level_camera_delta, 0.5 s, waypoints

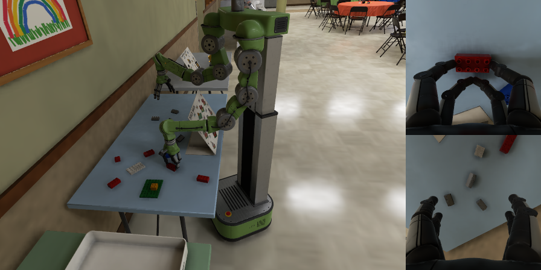R -319 688 1642, 0 100 0, -69 0 -73, 126, tips 18 -74 147, 18 74 147, -18 74 147, -18 -74 147. L -223 897 1095, 0 100 0, -79 0 62, 57, tips 18 35 146, 18 -38 146, -18 -5 146, -18 5 146. Base. Camera 1680, -3 54 84, 100 6 0

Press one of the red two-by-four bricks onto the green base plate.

R500500500m500500500r500500500 L477471470500486500485t500474492i500538488m500535476r500465476 B500500500
